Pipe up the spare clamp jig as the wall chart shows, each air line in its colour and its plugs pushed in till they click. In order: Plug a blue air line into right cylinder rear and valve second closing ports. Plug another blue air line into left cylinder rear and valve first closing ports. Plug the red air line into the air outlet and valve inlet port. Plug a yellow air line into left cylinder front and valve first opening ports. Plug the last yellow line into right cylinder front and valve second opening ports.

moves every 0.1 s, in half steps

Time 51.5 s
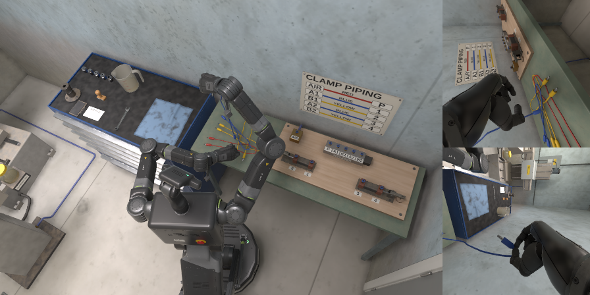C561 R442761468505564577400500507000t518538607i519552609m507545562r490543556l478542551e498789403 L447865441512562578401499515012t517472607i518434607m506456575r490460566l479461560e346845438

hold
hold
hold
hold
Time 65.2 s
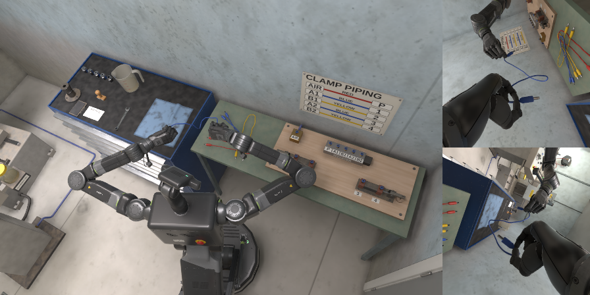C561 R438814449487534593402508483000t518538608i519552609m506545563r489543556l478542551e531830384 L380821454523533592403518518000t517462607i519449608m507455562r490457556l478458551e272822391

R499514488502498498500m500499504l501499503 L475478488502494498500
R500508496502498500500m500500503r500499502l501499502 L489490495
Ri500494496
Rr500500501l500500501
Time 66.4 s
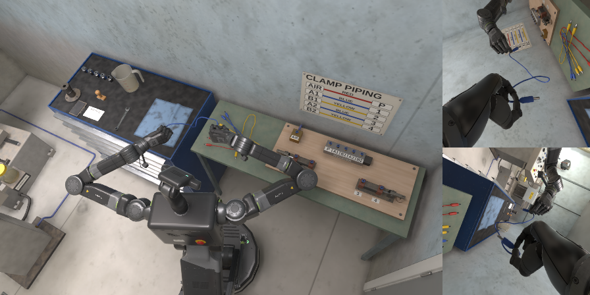C561 R438816448485532593402509481000t518538607i519552609m507544568r490541560l479540555e532831382 L375817452521532593403520515000t517462607i519449608m507455562r490457556l478458551e270823388

Rm500500501r500500501
hold
B501500495
B502498482
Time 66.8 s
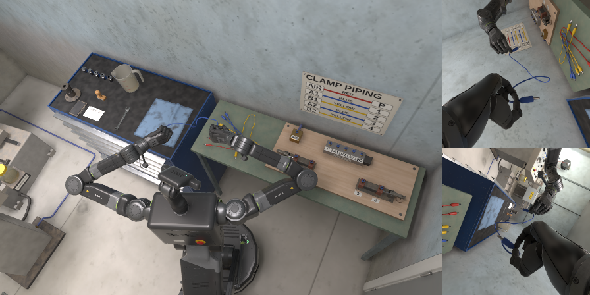C561 R438816447485532593402509481000t518538608i519552609m507544568r490541561l479540555e532831381 L376817452521532592403520516000t517462607i519449608m507455562r490457556l478458551e271823389

B504496464
R504500502 B505495449
B506495442
B507494440
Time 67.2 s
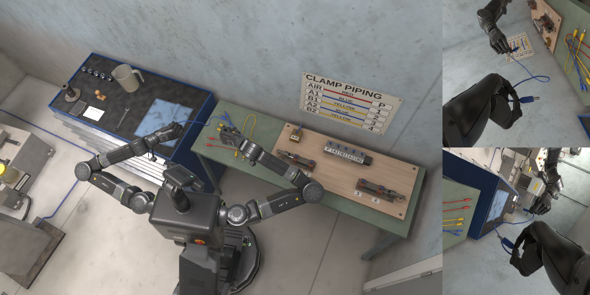C561 R455817443498532595401509495000t518538608i519552609m507544568r490541561l479540555e538831365 L393817456534532589406520529000t517462607i519449608m507455562r490457556l478458551e280823408

B506495447
B504496462
B502498479
hold
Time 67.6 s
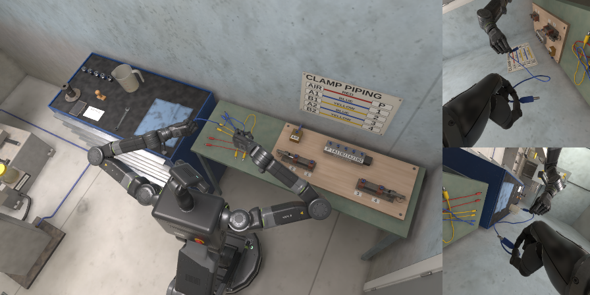C561 R468817438509533594401509507000t518538608i519552609m507544568r490541561l479540555e541831350 L409817459544532584410520540000t517462607i519449608m507455562r490457556l478458551e291823424

B500500499
B500500499
B500500497
B501499496
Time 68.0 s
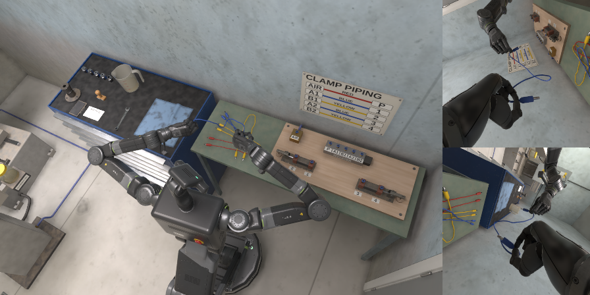C561 R469817437510532594401509508000t518538608i519552609m507544568r490541561l479540555e541831349 L409817458545532584411520540000t517462607i519449608m507455562r490457556l478458551e291823424

B501499495
B501500494
B501500493
B501499492
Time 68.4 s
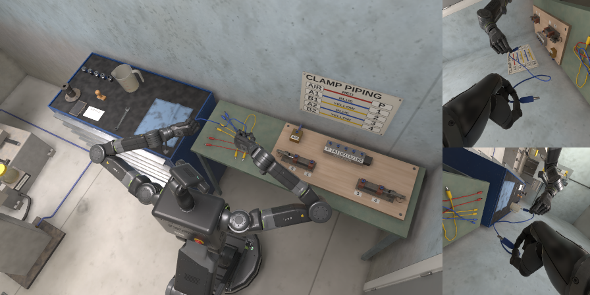C561 R471817436512532594401509510000t518538608i519552609m507544568r490541561l479540555e542831347 L412817459546532583411520542000t517462607i519449608m507455562r490457556l478458551e293823427

B501499491
B501499490
B501499489
B501499488
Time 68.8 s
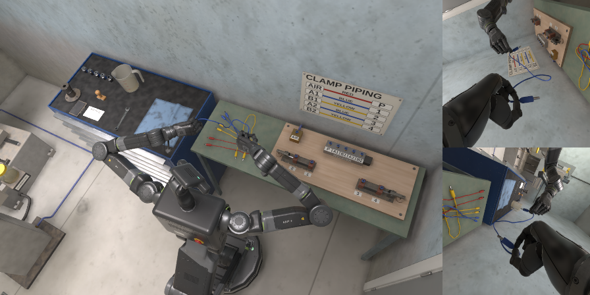C561 R474817435515532593401509512000t518538608i519552609m507544568r490541561l479540555e542831343 L415817459548532582413520544000t517462607i519449608m507455562r490457556l478458551e296823430

B501499488
B502499487
B502498486
B501498486
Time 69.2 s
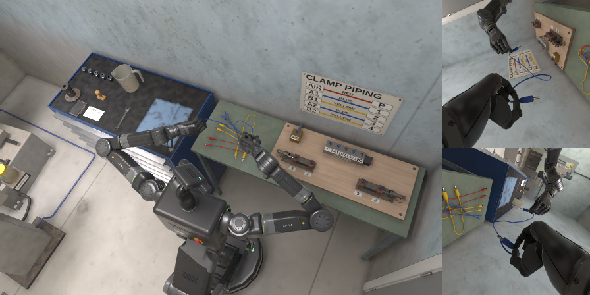C561 R478817432519532593402509517000t518538608i519552609m507544568r490541561l479540555e543831338 L421817458552532579415520548000t517462607i519449609m507455562r490457556l478458551e300823435

B501499486
B502499484
B502498483
B502498483
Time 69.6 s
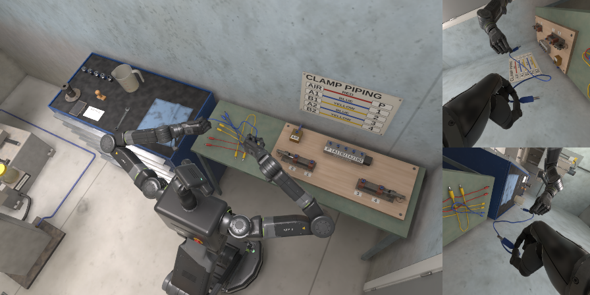C561 R483816429523532592403509521000t518538608i519552609m507544569r490541561l479540555e543831332 L427817458556532577417520552000t517462607i519449609m507455562r490457556l478458551e305823440

B502499484
B502499483
B502498482
B502498483
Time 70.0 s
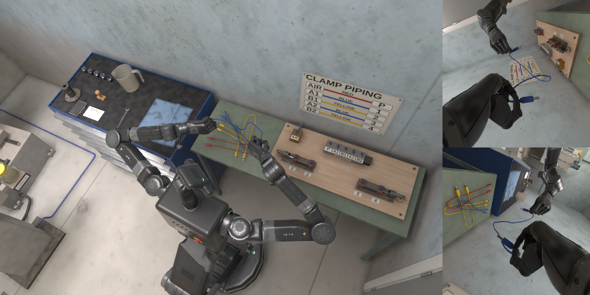C561 R488817425528532590404509526000t518538608i519552609m507544569r490541561l479540555e543831325 L434817457560532574420520556000t517462607i519449609m507455562r490457556l478458551e311823446

B502498483
B502498482
B502499482
B502499482
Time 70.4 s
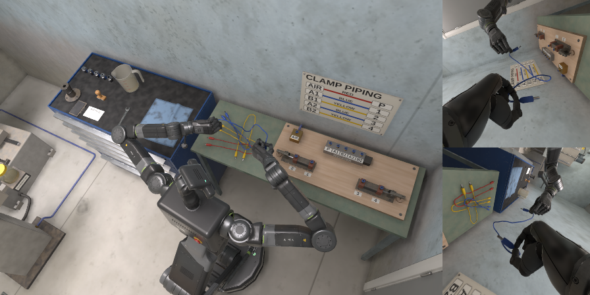C561 R494817421533532589406509531000t518538608i519552609m507544569r490541561l479540555e543831318 L441817456564532570423520561000t517462607i519449609m507455562r490457556l478458551e318823452

B502498482
B502498483
B502498483
B502498483
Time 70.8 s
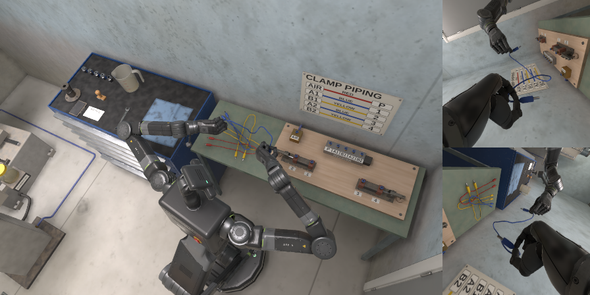C561 R498817417537532587407509536000t518538608i519552609m507544569r490541561l479540555e542831311 L448817454567532567426520565000t517462607i519449609m507455562r490457556l478458551e325823457

B502499483
B502499484
B502499484
B501498485
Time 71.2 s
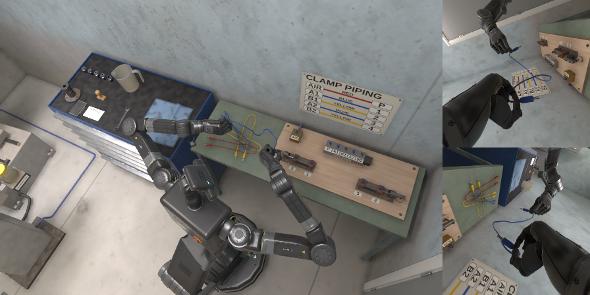C561 R502817413541532585409509540000t518538608i519552609m507544569r490541561l479540555e541831305 L453817453570532564429520568000t517462607i519449609m507455562r490457556l478458551e331823461

B501498485
B502499486
B502499486
B501499487
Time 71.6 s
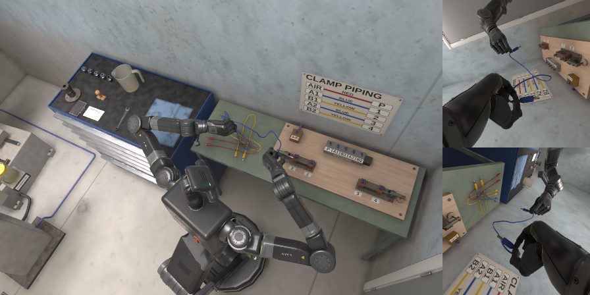C561 R506817409545532583411509545000t518538608i519552609m507544569r490541561l479540555e540831300 L459817451573532560433520571000t517462607i519449609m507455562r490457556l478458551e337823465

B501499488
B501499489
B501499489
B501499490
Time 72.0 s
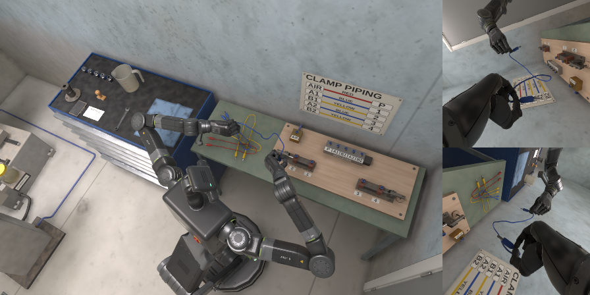C561 R509817406548532581413509548000t518538608i519552609m507544569r490541561l479540555e538831295 L463817449575532558435520573000t517462607i519449609m507455562r490457556l478458551e342823467

B501499491
B501499492
B501499493
B501499494
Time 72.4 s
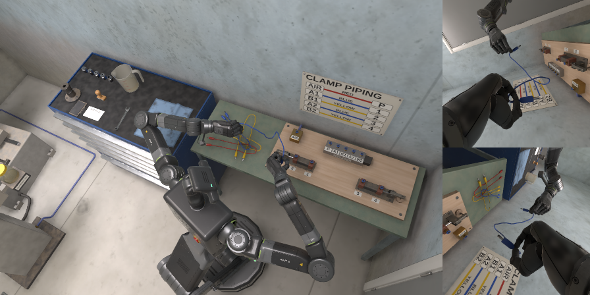C561 R511817403550532580414509550000t518538607i519552608m507544569r490541561l479540555e538831292 L467817448577532556437520575000t517462607i519449609m507455562r490457556l478458551e345823469

B501500495
B501500496
hold
B500500499
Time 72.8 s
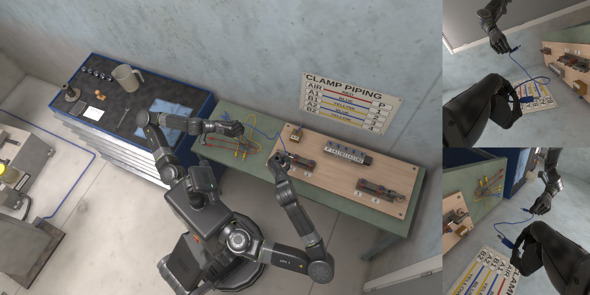C561 R512817402551533579415509551000t518538607i519552608m507544569r490541561l479540555e537831291 L468817448577532555438520576000t517462607i519449609m507455562r490457556l478458551e347823470

B500500499
B500499493
B502498481
B504497465
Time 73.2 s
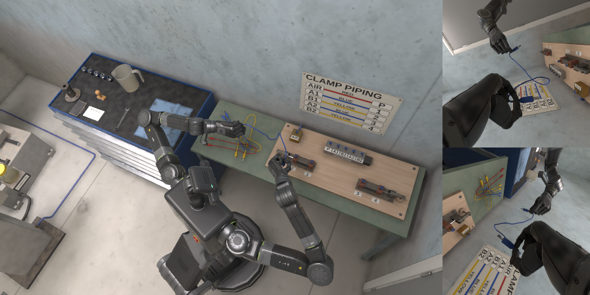C561 R513816399554532578416510554000t518538607i519552608m507544569r490541561l479540555e536831287 L471817446579531553440520578000t517462607i519449609m507455562r490457556l478458551e351823472

B506495451
L504500500 B507494440
B507494434
B507493432
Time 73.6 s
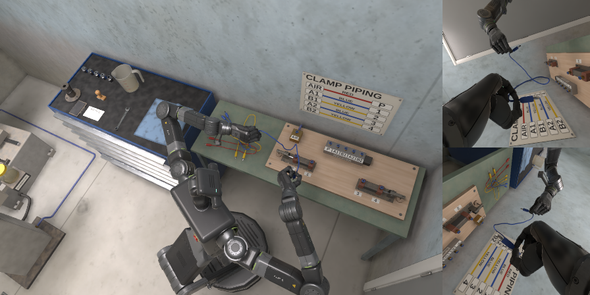C561 R525817382566533568427509567000t518538608i519552609m507544569r490541561l479540555e527831267 L491817435587532538454520587000t517462607i519449609m507455562r490457556l478458551e376823481

B507493431
B507494436
B506495445
B505495456
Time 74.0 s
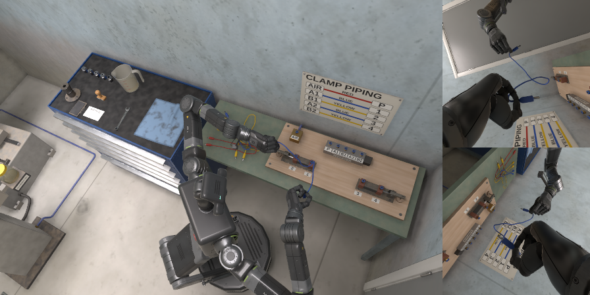C561 R533817360578532554441509580000t518538608i519552609m507544569r490541561l479540555e513831247 L510817418592532521472520594000t517461607i519449609m507455562r490457556l478458551e406823485

B503497470
B501499486
hold
hold
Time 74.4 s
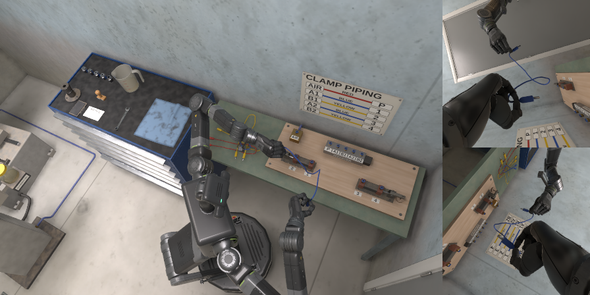C561 R534817352581533549445509583000t518538608i519552609m507544569r490541561l479540555e508831241 L515817412594532516477520595000t517461607i519449609m507455562r490457556l478458551e415823486

hold
hold
hold
R509500505 L510500501
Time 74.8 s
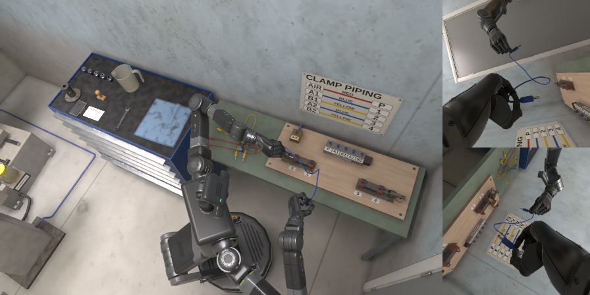C561 R534817353581533549445509583000t518538608i519552609m507544569r490541561l479540555e508831242 L514817413594532516477520595000t517461607i519449609m507455562r490457556l478458551e415823486

R519500512 L523500506500498502500
R538504522 L545502512498496504500
R555506531 L566504516498496504500
R570508539 L586506520498494504500
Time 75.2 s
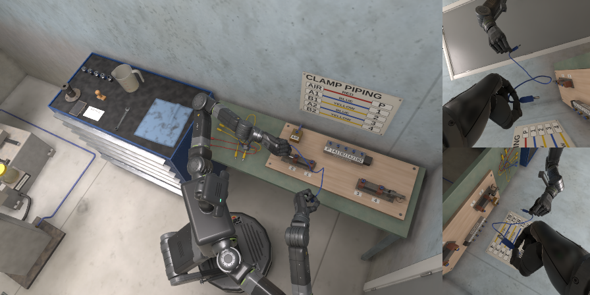C561 R540817356581532549445509583000t518538608i519552609m507544569r490541561l479540555e513832247 L521817415593534517475520595000t517461607i519449609m507455562r490457556l478458551e422822485

R579508545 L598508520499494506500
R583510546500502498500 L601510522499494506500e567484483
R585514546l500500501 L601512522499494506500
R583518546500500498500m500500501r500500501 L598514519498494504500
